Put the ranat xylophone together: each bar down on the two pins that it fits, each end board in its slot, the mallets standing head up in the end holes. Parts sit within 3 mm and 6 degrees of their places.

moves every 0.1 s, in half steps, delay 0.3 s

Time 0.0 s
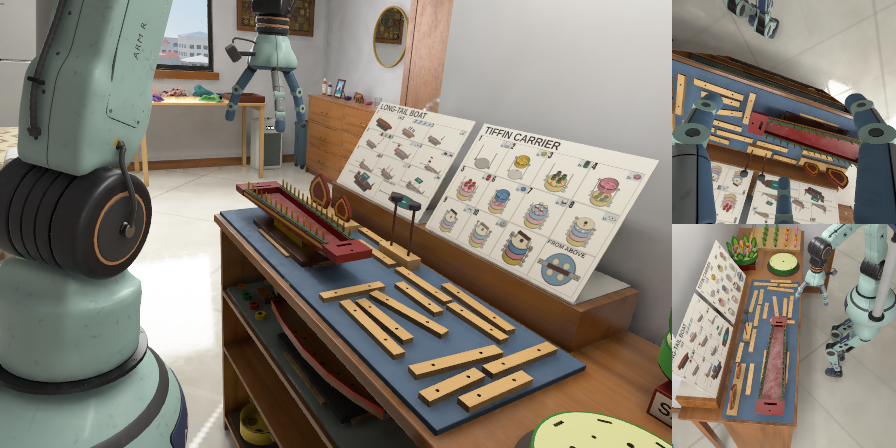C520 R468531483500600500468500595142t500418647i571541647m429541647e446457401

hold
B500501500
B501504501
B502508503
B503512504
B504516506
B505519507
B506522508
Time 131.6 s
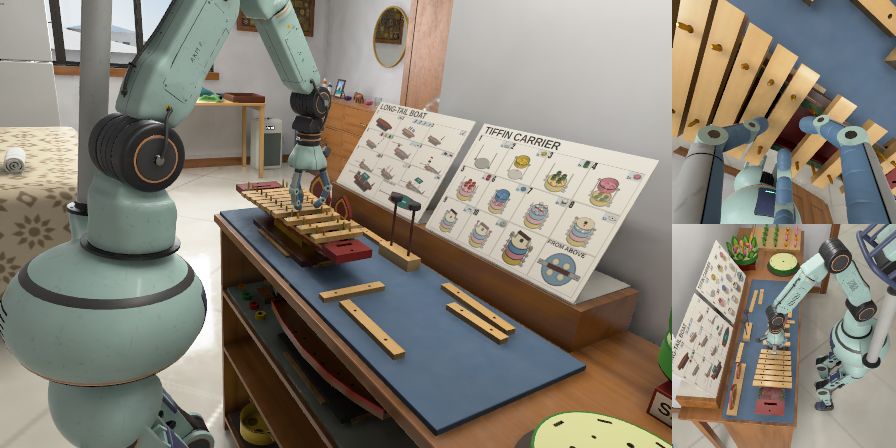C520 R485588539499600502552502415042t500471647i525514647m475515647e448464489

R586492437498462499500
R586498437498462499500
R585498439498462499500
R582500440498462499500
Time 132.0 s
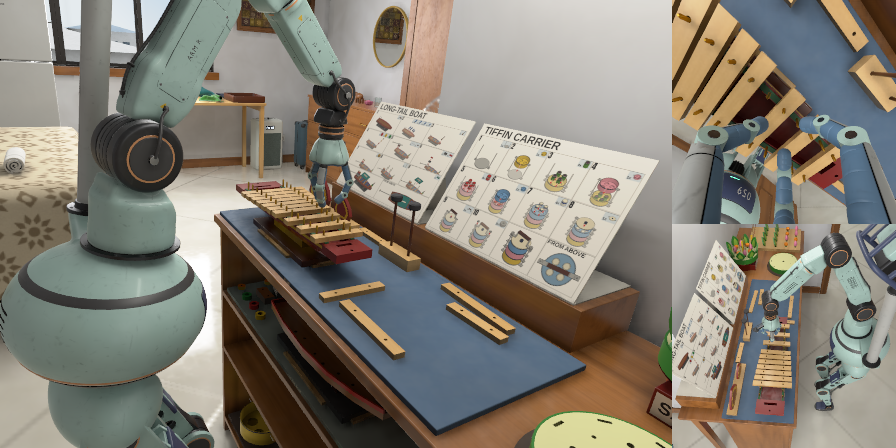C520 R501584527499600502572502431042t500471647i525514647m475515647e452464484

R585502439499462497500
R585502439499462497500
R586502437498460499500
R585502439498462499500
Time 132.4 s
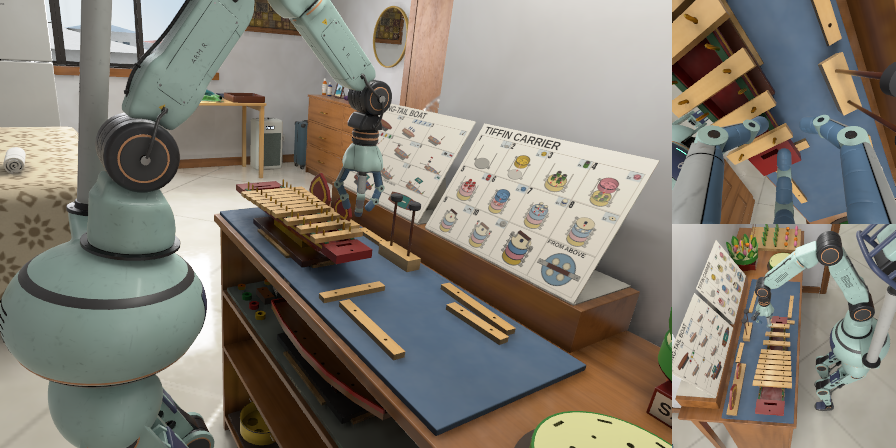C520 R520584514499600502589502455042t500471647i525514647m475515647e461468480

R585502439499462497500
R586502437499460497500
R584502436498460499500
R586506437498462499500
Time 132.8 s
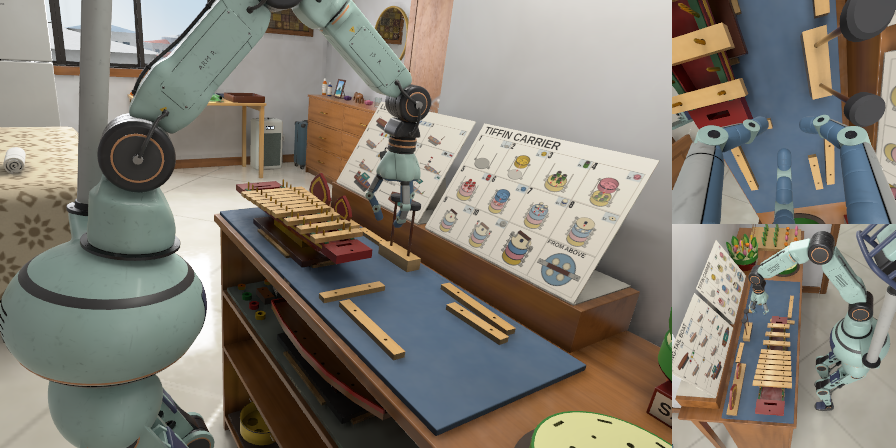C520 R539584501499600501598501483042t500471647i525514647m475515647e471473476

R584510441499462497500
R582518440499462497500
R582528440499464497500
R576544445498466499500
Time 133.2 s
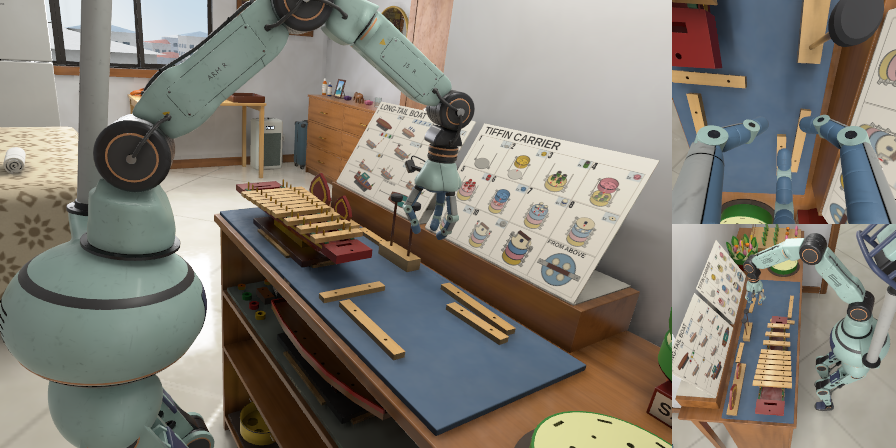C520 R558585487499600501599501512042t500471647i525514647m475515647e483483472

R565560454498470499500
R550578466499478497500
R534588475499484497500
R518576488
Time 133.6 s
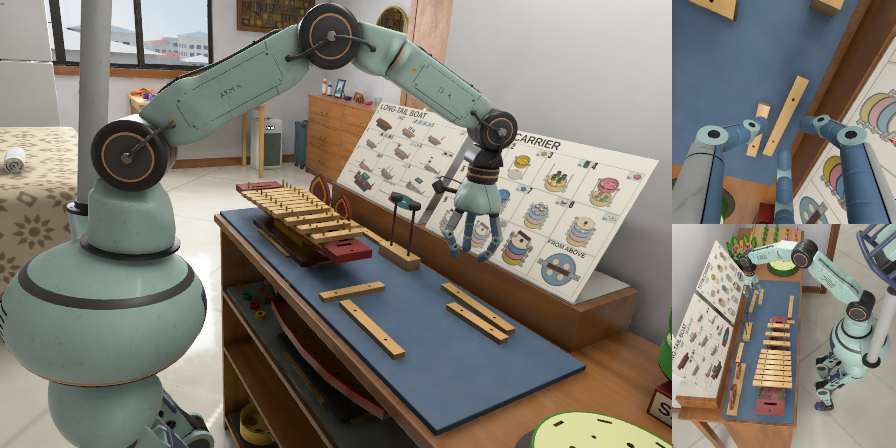C520 R574594475499600500593501538042t500471647i525514647m475515647e495499467

R505558496499498497500
R500532500
R499510502
hold
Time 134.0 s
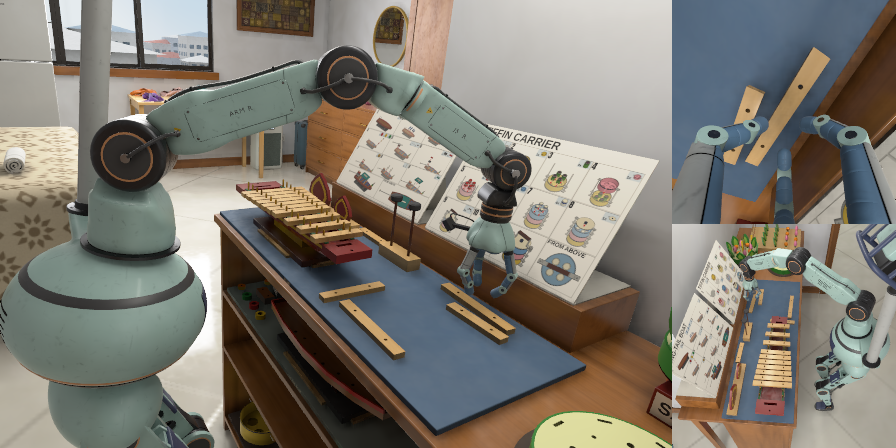C520 R579611471500600500590500544042t500471647i525514647m475515647e501511465

hold
hold
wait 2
R500502500
R501504498
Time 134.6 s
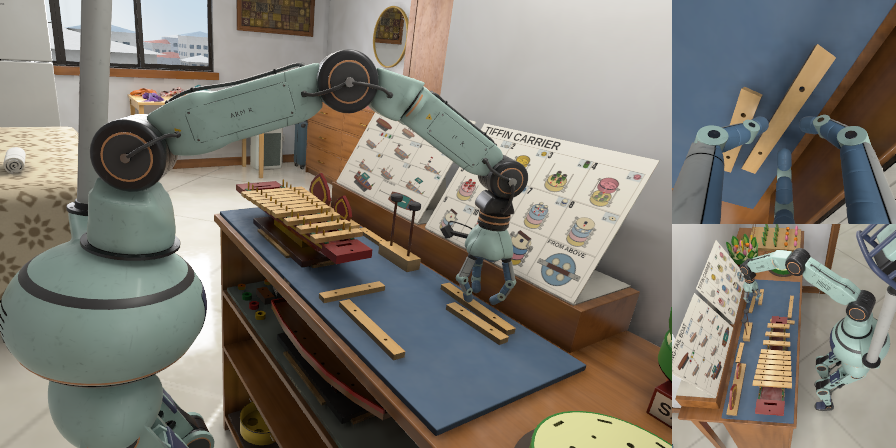C520 R579612472500600500590500544042t500471647i525514647m475515647e501511465

R501512498
R500520500
R500522500
R502516501
R500510500
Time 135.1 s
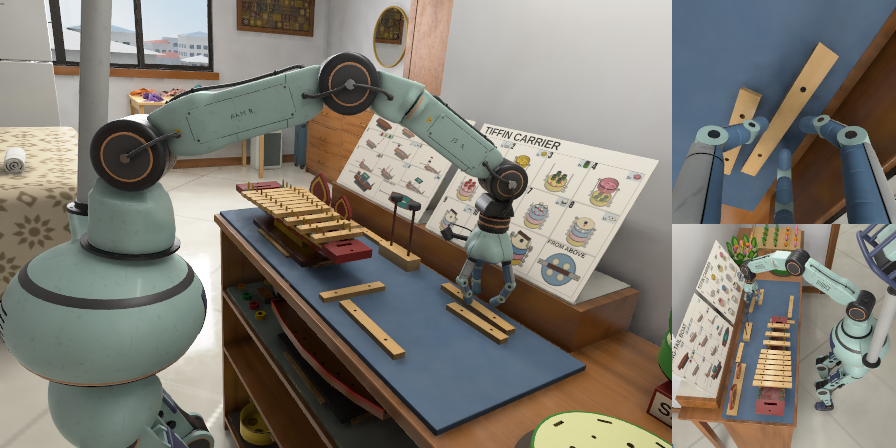C520 R579614471500600500590500544042t500471647i525514647m475515647e502513465

hold
R500500500
hold
Rt500506500i495497500m505497500
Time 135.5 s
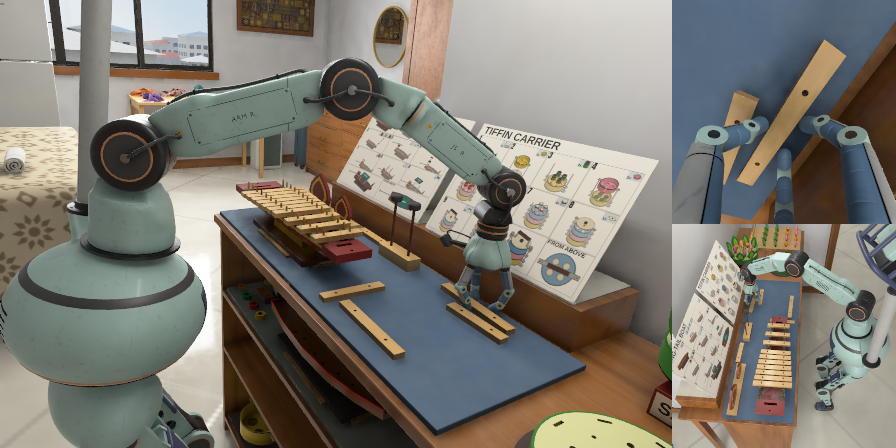C520 R579617471500600500590500544042t500471647i525514647m475515647e503514465

hold
hold
Rt500505500i497498500
Rt500506498i496497499m503497499
Rt500508498i496496499m504496499
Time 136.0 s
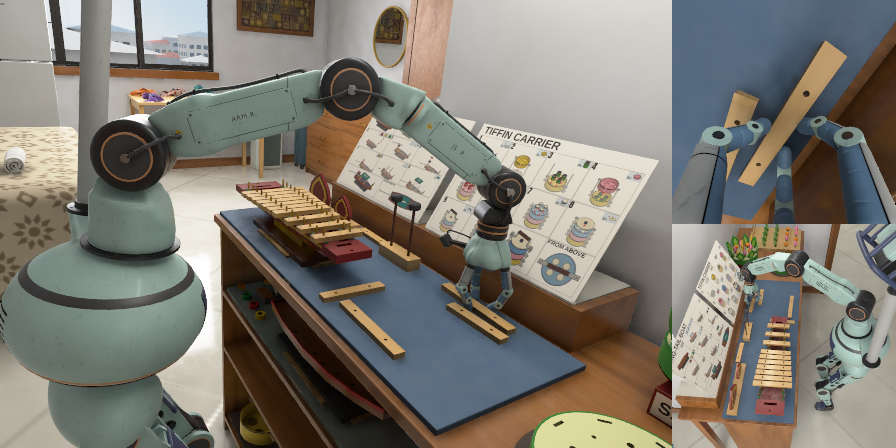C520 R579617471500600500590500544033t500475647i521513647m479513647e503514465

Rt500508496i495494498m504495498
Rt500509496i496493498m504494498
Ri497493498m504493497
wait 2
R500470500
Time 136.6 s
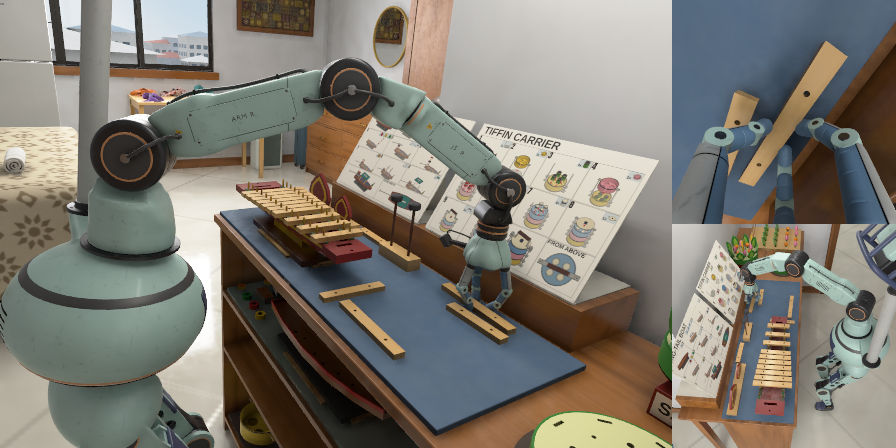C520 R579617471500600500590500544030t500477647i519512647m481512647e503514465

R499436502
R495412504500502500500
R490400508500504500500
R485396514499504502500
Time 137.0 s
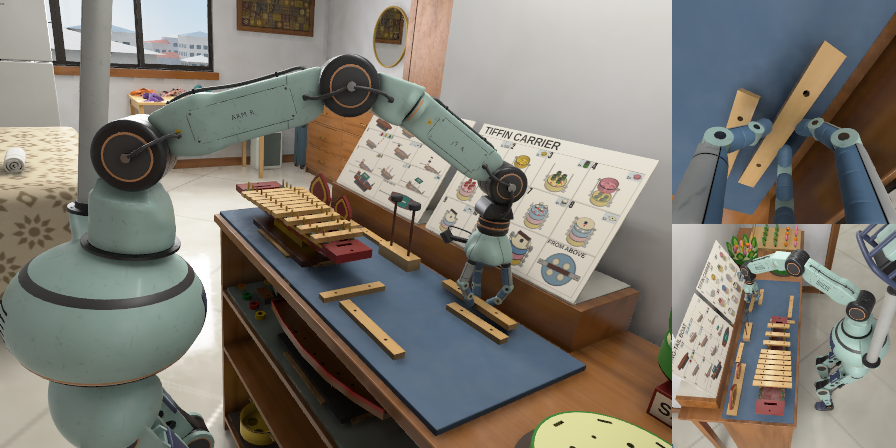C520 R580610472501600500590499544029t500476647i519512647m481512646e501510465

R481394521499506502500
R472402527500510500500
R462410535502514501500
R451422547501516503500
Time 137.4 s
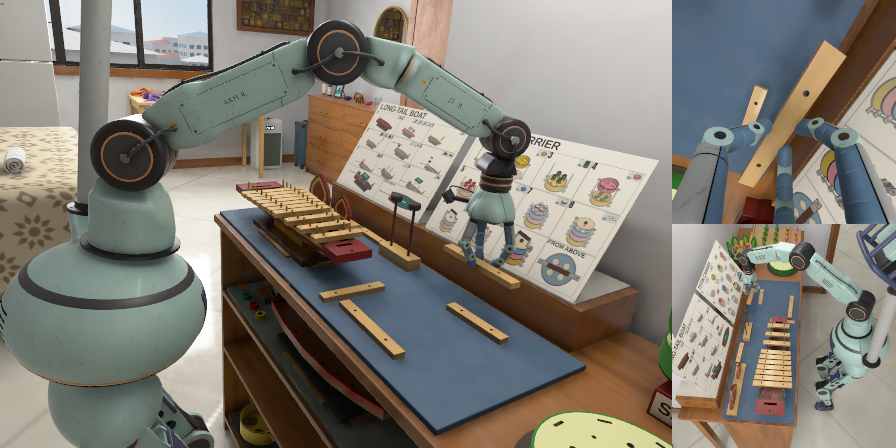C520 R577590474501600500591500542029t500476647i519512647m481512646e496500466

R442438557499520502500
R433458566500524500500
R427478572502524501500
R425494575501526503500
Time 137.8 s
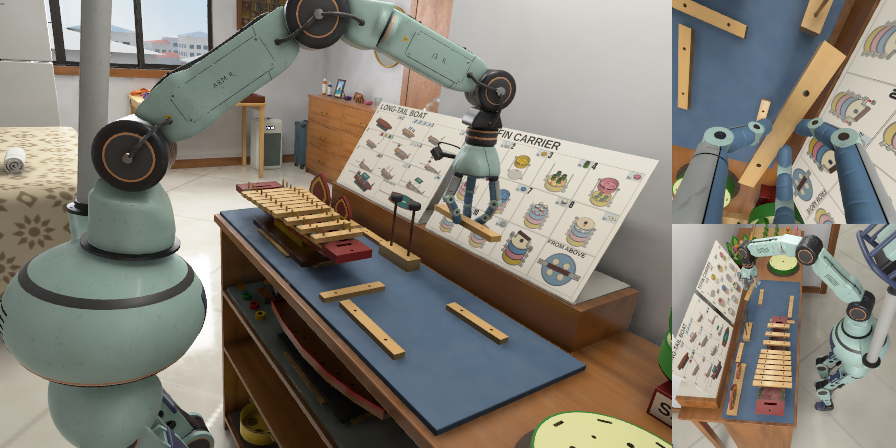C520 R566570484501600500596499529029t500476647i519512647m481512646e483483470

R425504575501526503500
R424508576500526500500
R423510574500526500500
R423510574502526501500
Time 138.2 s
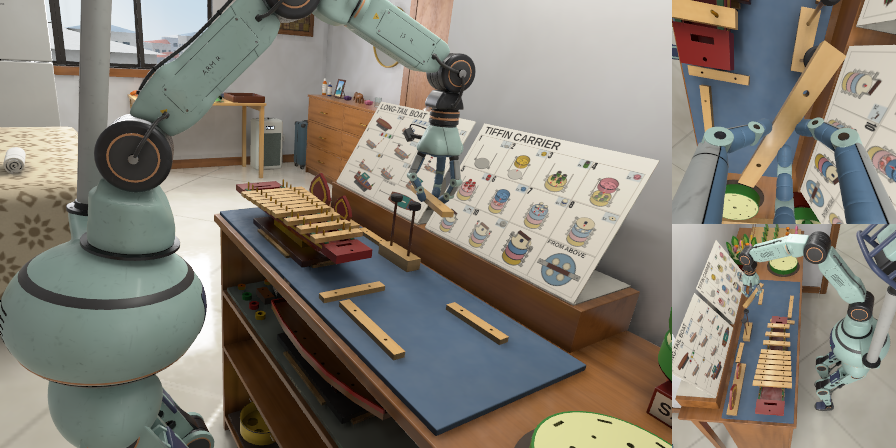C520 R552568498500600500599500512029t500476647i519512647m481512646e475476474

R425508572502526501500
R422508575502526501500
R423510574502524501500
R425510575502526501500
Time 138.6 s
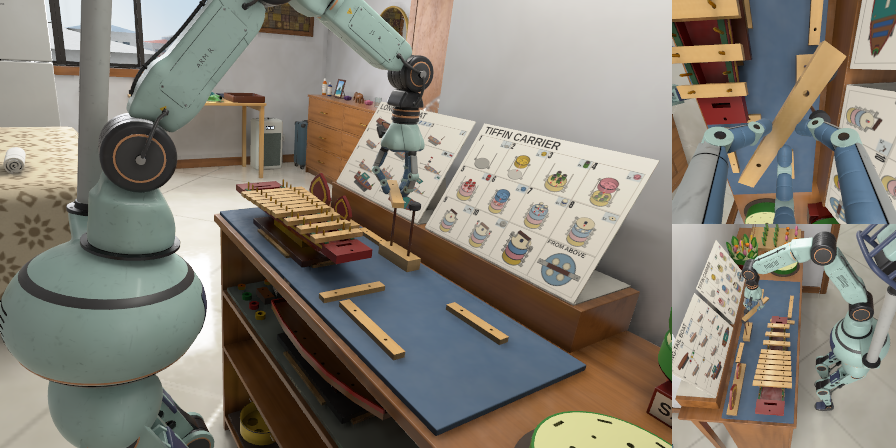C520 R532570517501600500599499490029t500476647i519512647m481512646e463469481

R425510575501526503500
R423510574502526501500
R425510572502526501500
R422508575502526501500
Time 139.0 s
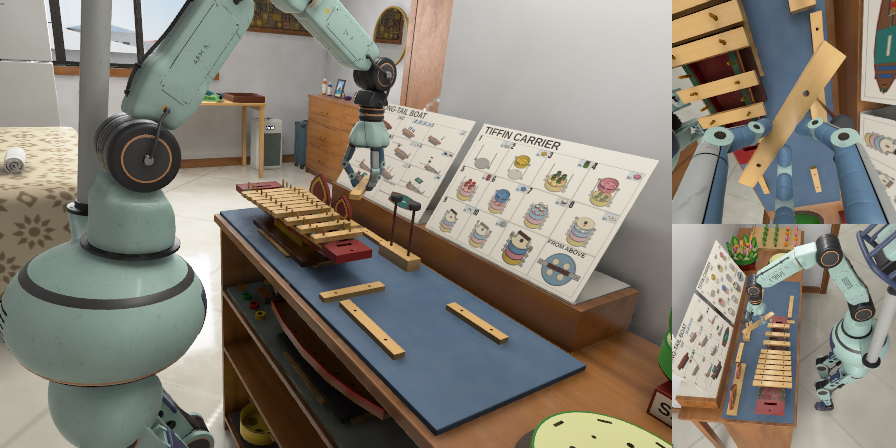C520 R515573533500600499596499471029t500476647i519512647m481512646e456467486

R422510575500526500500
R422510575500526500500
R426510573502526501500
R423510574502526501500
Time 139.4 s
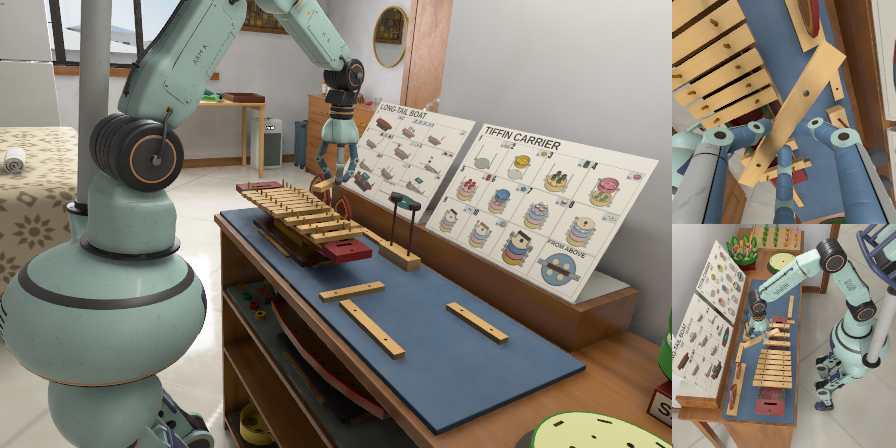C520 R498575549501600499588499452029t500476647i519512647m481512646e451467492

R423510574502526501500
R422510575502526501500
R422510575502526501500
R422510575502526501500
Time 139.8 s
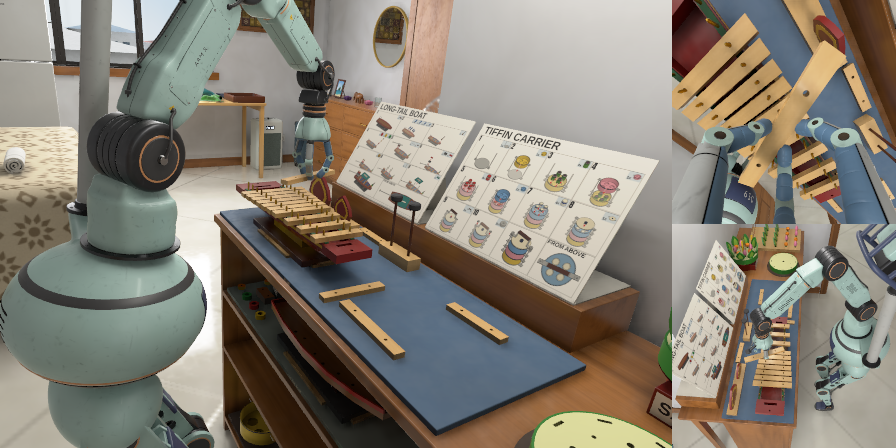C520 R481577565501600499577499436029t500476647i519512647m481512646e446469500

R423512574502526501500
R426516573502526501500
R430518568502524501500
R446520551502518501500
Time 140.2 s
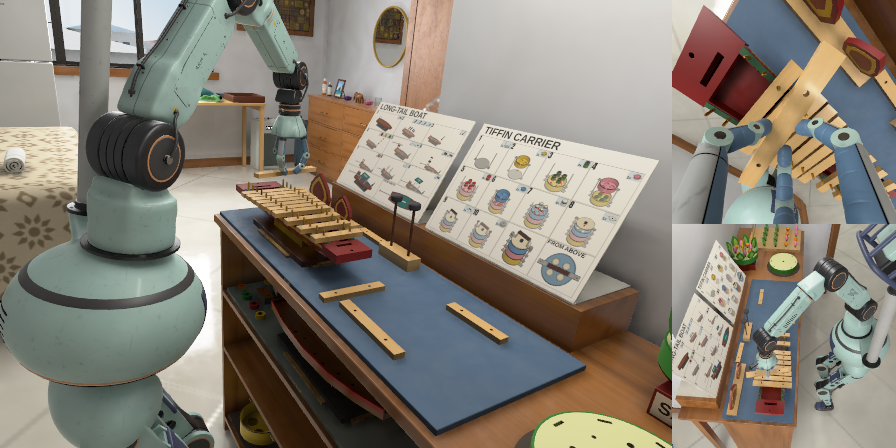C520 R464579581501600499563499422029t500476647i519512647m481512646e441474510

R466520532502512501500
R485514514
R498510503
R503506499
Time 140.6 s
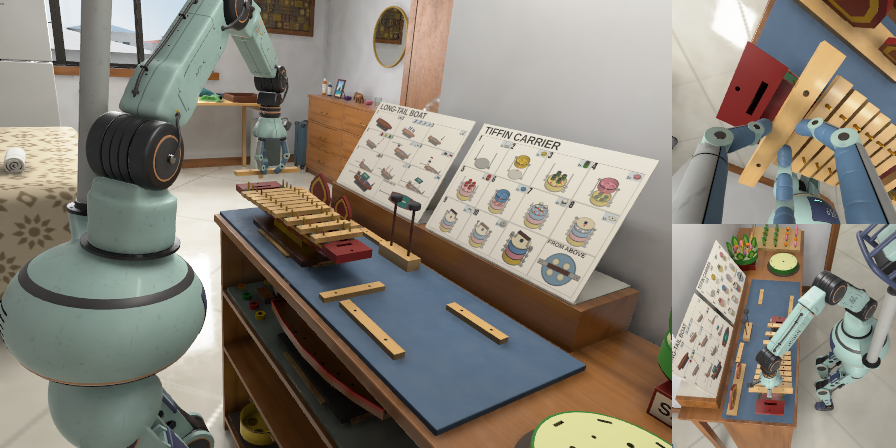C520 R452584593500600499551499414029t500476647i519512647m481512646e437480518

R501504498
R500502500
hold
hold
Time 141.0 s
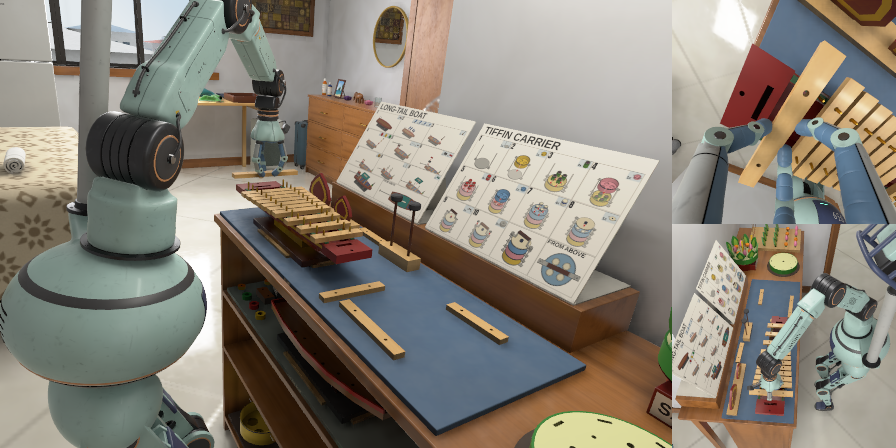C520 R452585593500600500550500414029t500476647i519512647m481512646e437481519

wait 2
R503506499501502498500
R504514498
R504516498
R501518498501500498500
R500520500
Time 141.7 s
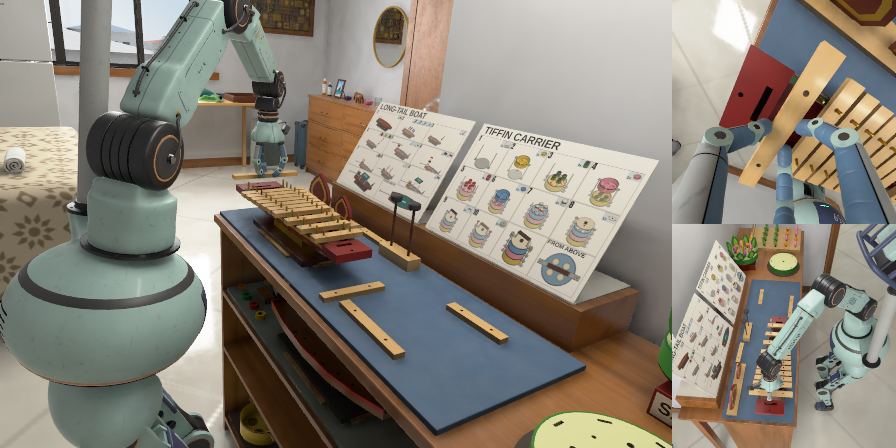C520 R452587593501600501550500413029t500476647i519512647m481512646e437481519

R500522500
R500526500
R500526500
R500518500
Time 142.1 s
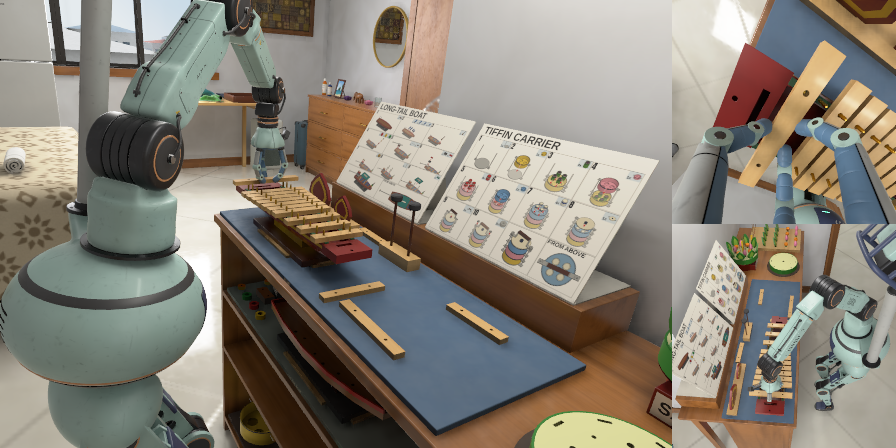C520 R453591593501600501550500413029t500476647i519512647m481512646e437483521

hold
hold
Rt500501500i501500500m499500501
Ri501500500m499500500
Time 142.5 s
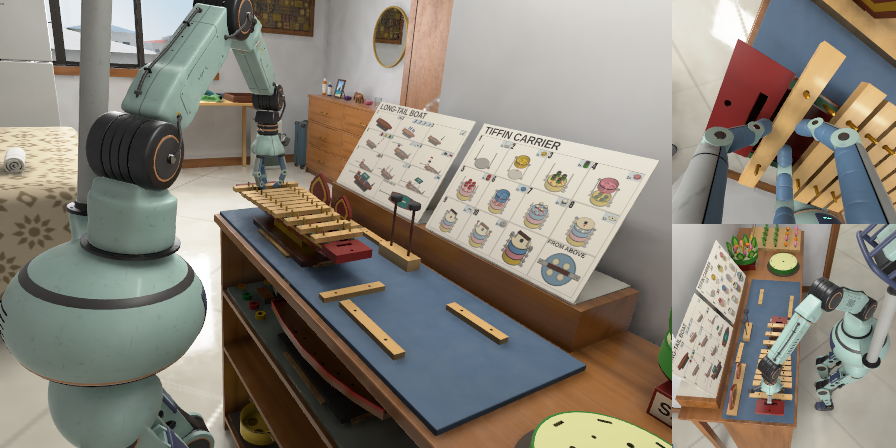C520 R453595593501600501550500413031t500476647i519512647m481512646e438484522

Rt500499500i501500500m499500500
Rt500497500i503501500m497501500
Rt500495500i504502500m495502500
Rt500492499i509504500m491504500
Rt500495499i507503500m494503500
Ri504502499
Ri501500500m499500500
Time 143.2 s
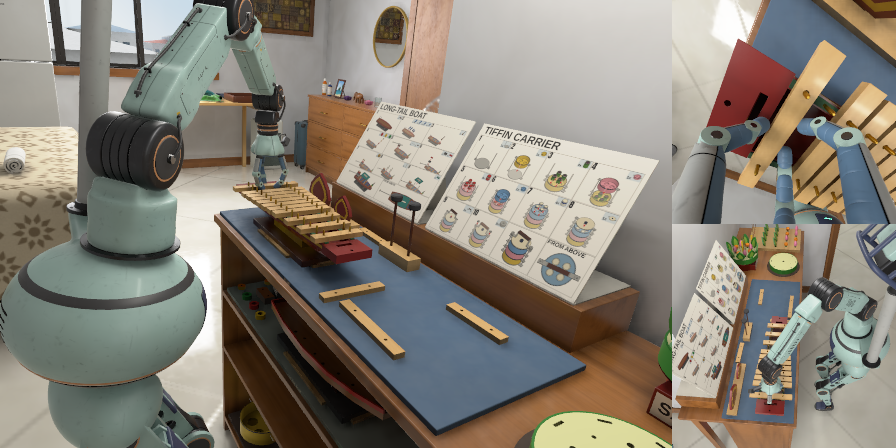C520 R453595593501600501550500413040t500470647i523514647m477514646e438484522

R501500498t500501500
hold
R501498498
R501494498
R504478498500498500500
